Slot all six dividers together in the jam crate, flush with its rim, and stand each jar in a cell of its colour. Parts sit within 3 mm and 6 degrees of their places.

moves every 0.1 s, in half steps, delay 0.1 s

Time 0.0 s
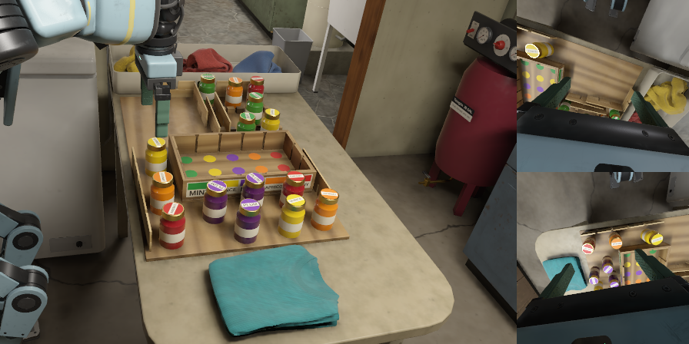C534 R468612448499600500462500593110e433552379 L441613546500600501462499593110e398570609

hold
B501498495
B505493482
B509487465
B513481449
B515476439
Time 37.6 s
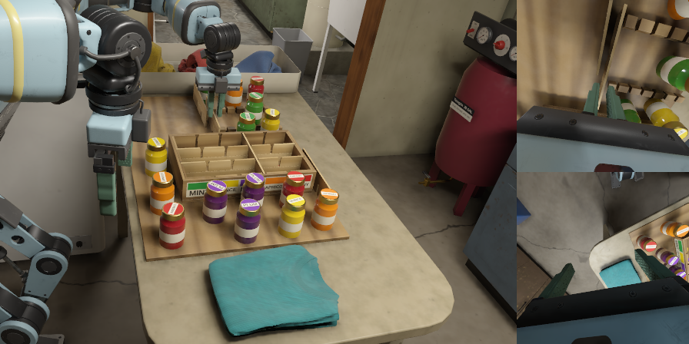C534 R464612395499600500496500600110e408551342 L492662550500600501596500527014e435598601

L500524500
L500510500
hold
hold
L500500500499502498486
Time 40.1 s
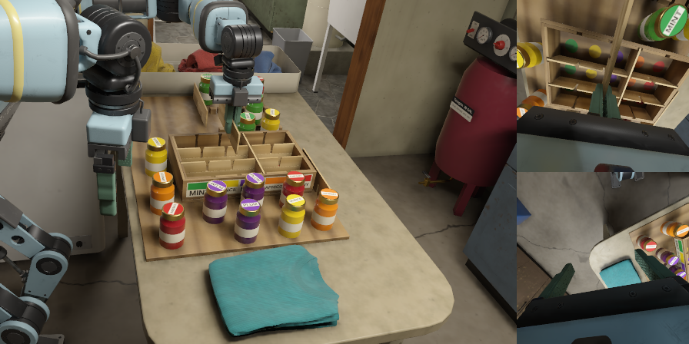C534 R464612395499600500496500600110e408551342 L505646502500600501596500529003e461591565

L505528478
L502518496
L500506500
hold
hold
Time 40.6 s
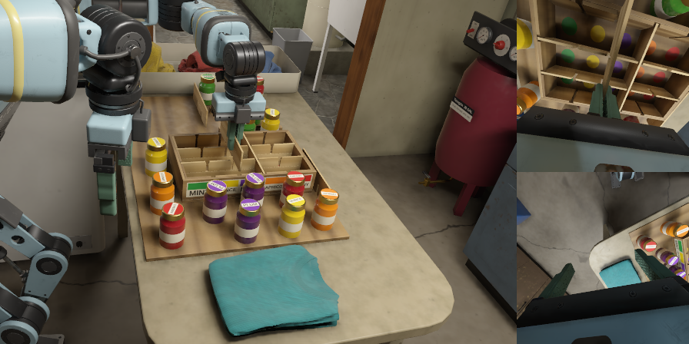C534 R464612395499600500496500600110e408551342 L506651495501600500596499530003e463593559

hold
L500502500
L500506500
L500510500
L500510500
L500510500
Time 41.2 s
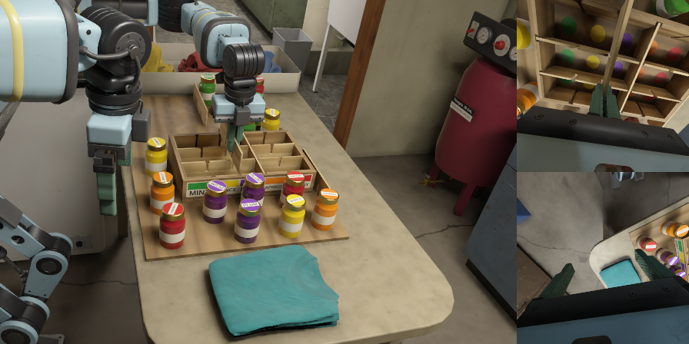C534 R464612395499600500496500600110e408551342 L506653495501600500596499530003e463594559

L500510500
L500510500
L500510500
L500508500
hold
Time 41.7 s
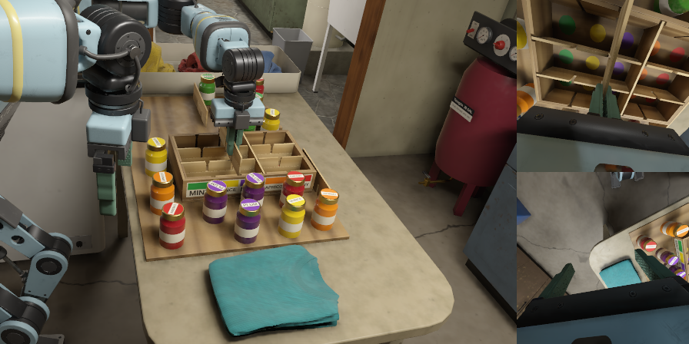C534 R464612395499600500496500600110e408551342 L506655495501600501596499529003e463595559

hold
L500504500498500501514
hold
hold
hold
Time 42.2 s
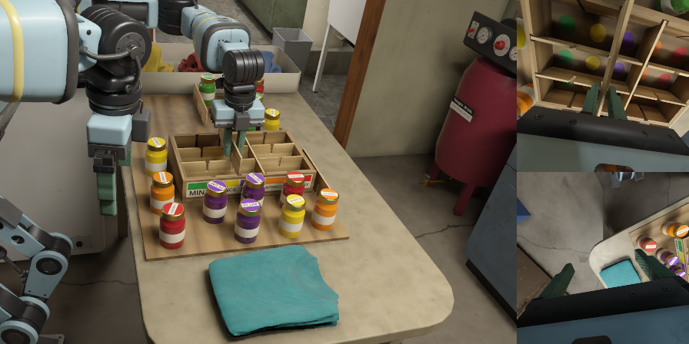C534 R464612395499600500496500600110e408551342 L506655495500600500596500529017e463596559

L498500508
L494498520
L493496526
L493494526
L493496519
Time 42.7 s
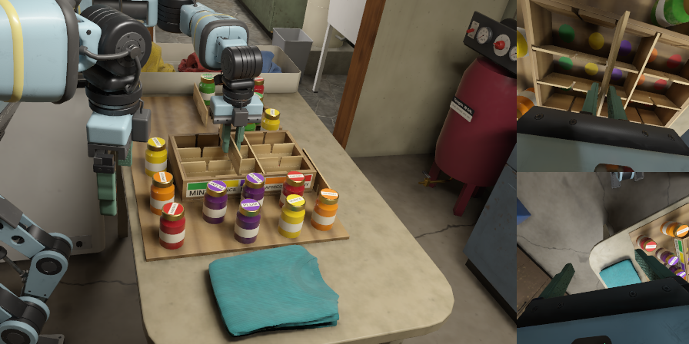C534 R464612395499600500496500600110e408551342 L505655499500600500596500530017e462596562

hold
hold
L502500499500498500483
L500500500
hold
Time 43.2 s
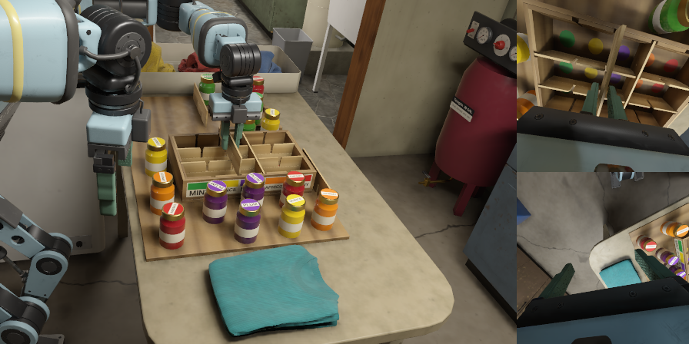C534 R464612395499600500496500600110e408551342 L505655501500600500595500530017e461596565

hold
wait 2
L500512500498500501500
L500524500497500499500
L500532500
L500532500
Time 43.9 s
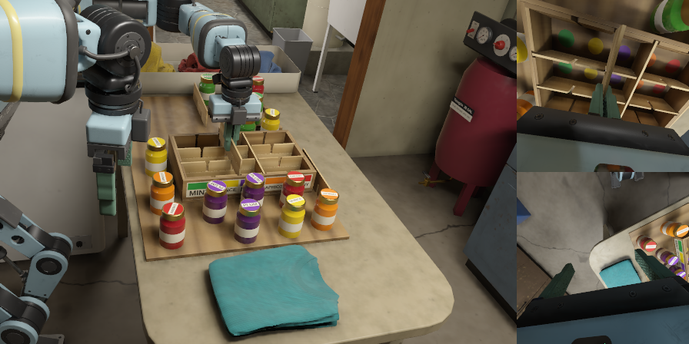C534 R464612395499600500496500600110e408551342 L505656501501600499595500530003e461597565

L500532500e500510500
L500532500
L500530500
L500528500
L500520500
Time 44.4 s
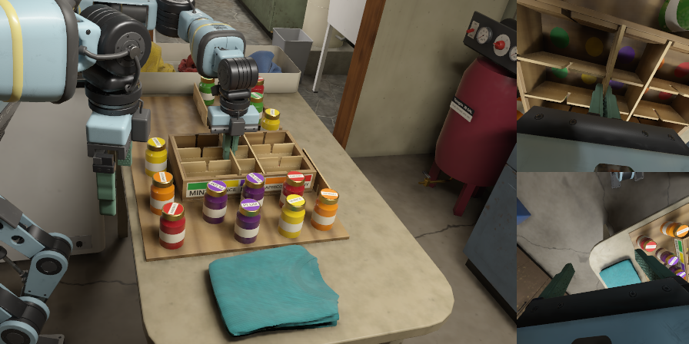C534 R464612395499600500496500600110e408551342 L505663501501600499595500530003e461600565

L500514500
hold
L500506500500500500521
hold
hold
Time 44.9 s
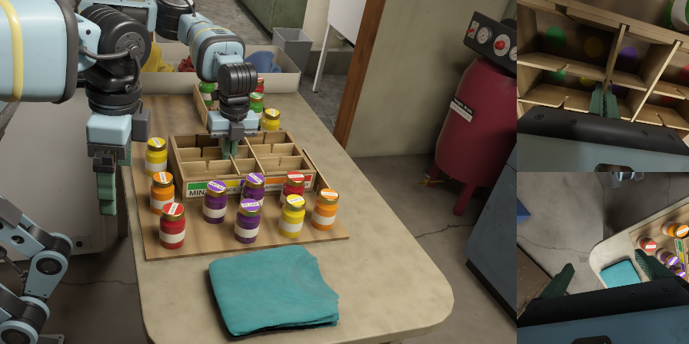C534 R464612395499600500496500600110e408551342 L505666501501600498595500530003e461601565

hold
hold
hold
L500480500
L500458500
L499440503
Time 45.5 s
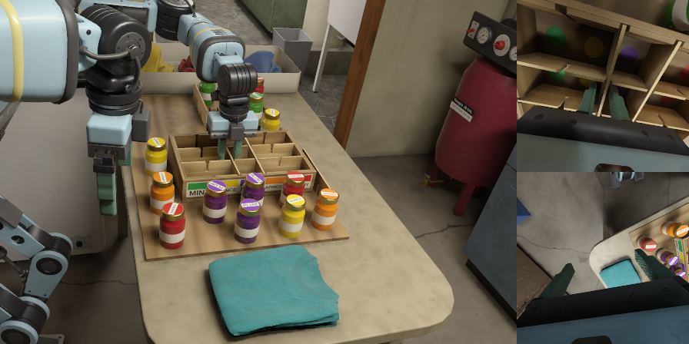C534 R464612395499600500496500600110e408551342 L505665501501600498595500530024e461601565

L498434508
L491442531e489468528
L482454558501502502490e476470553
L475472581e467484568
L471484593e455494580
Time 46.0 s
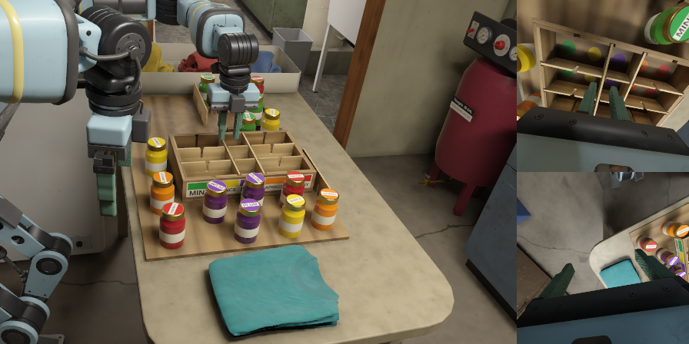C534 R464612395499600500496500600110e408551342 L503650507501600499596500530023e458593572

L470494599e450498578
L470498599e443500578
L468502600e442500569
L468502600503500501500
L470502599
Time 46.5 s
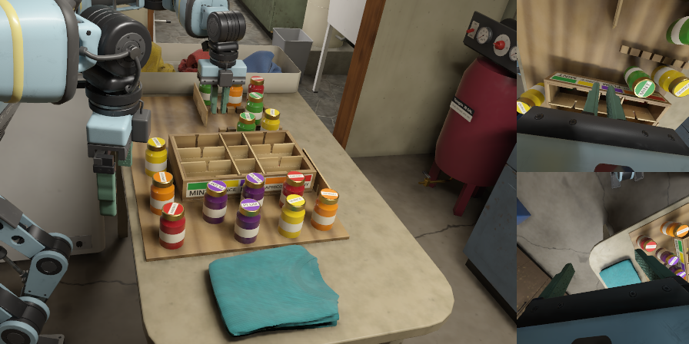C534 R464612395499600500496500600110e408551342 L494648534500600499596500529014e443592593

L471504601
L470502599
L470502599501502502500
L472502595
L474502587
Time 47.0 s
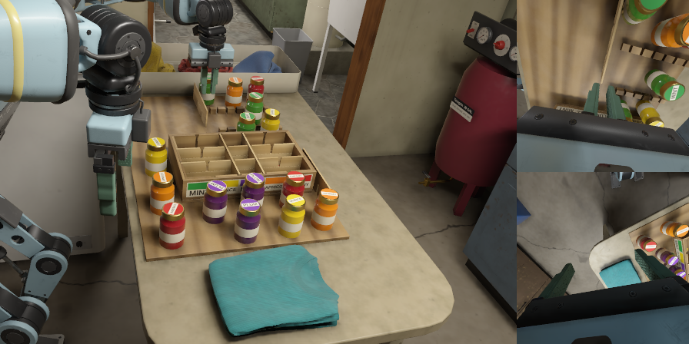C534 R464612395499600500496500600110e408551342 L486648558500600500596500529014e424594608

L478502568
L485500544
L493500523
hold
hold
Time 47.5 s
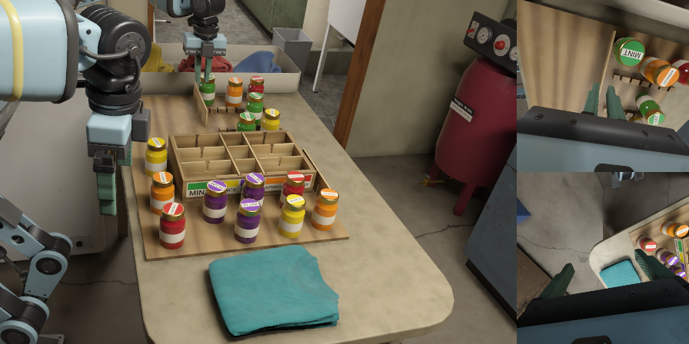C534 R464612395499600500496500600110e408551342 L480649577500600500596500528014e412595613

hold
Re498510501 L500518500e503514501
L501538502502498499500
L501554502
L500558500
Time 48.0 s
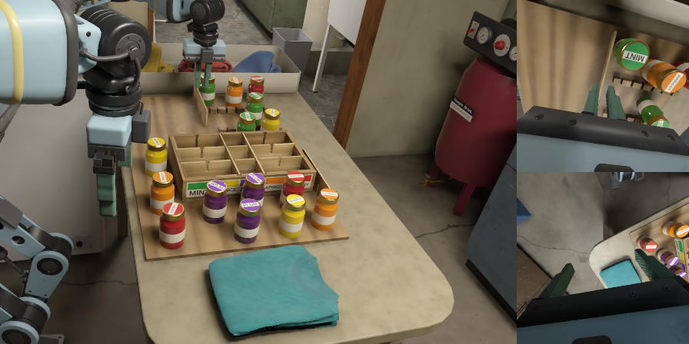C534 R464612395499600500496500600110e408552342 L480654577500600501596500529014e412597613

L500560500
L500552500
L500540500
L500526500
L500512500
